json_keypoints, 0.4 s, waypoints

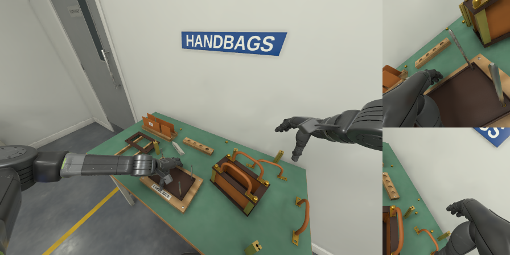R 422 -307 1104, 17 0 -98, 98 0 17, 96, tips 15 -12 123, 21 106 124, 4 106 125, -13 107 122, -28 104 102. L 440 114 837, -2 -5 -100, -86 51 -1, 96, tips 15 26 115, 21 -119 116, 4 -119 117, -12 -119 114, -28 -114 95. Base. Camera 95 3 1409, 79 4 -61, 4 -100 0
{"right": {"points": [401.5, -306.8, 1222.0, 365.1, -306.7, 1093.8, 479.4, -306.4, 1113.9], "thumb": [15.0, -12.0, 123.1], "index": [21.1, 105.6, 124.2], "middle": [4.0, 106.3, 125.3], "ring": [-12.5, 106.7, 121.6], "little": [-28.1, 104.4, 102.2]}, "left": {"points": [441.9, 119.9, 956.7, 390.0, 143.6, 836.3, 490.0, 84.9, 837.4], "thumb": [15.2, 25.5, 115.1], "index": [21.0, -118.8, 115.8], "middle": [4.1, -119.3, 117.0], "ring": [-12.2, -119.4, 113.8], "little": [-27.6, -114.1, 95.0]}, "base": [0.0, 0.0, 0.000]}

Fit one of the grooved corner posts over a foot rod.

{"right": {"points": [402.0, -306.2, 1222.5, 364.9, -305.9, 1094.4, 479.3, -305.7, 1113.8]}, "left": {"points": [441.3, 120.1, 970.9, 389.9, 144.2, 850.3, 490.0, 85.5, 851.7], "thumb": [15.2, 25.6, 115.1], "index": [21.1, -119.2, 115.2], "middle": [4.2, -119.3, 116.9], "ring": [-12.1, -119.4, 113.8], "little": [-28.1, -116.1, 93.1]}, "base": [0.1, 0.0, 0.000]}
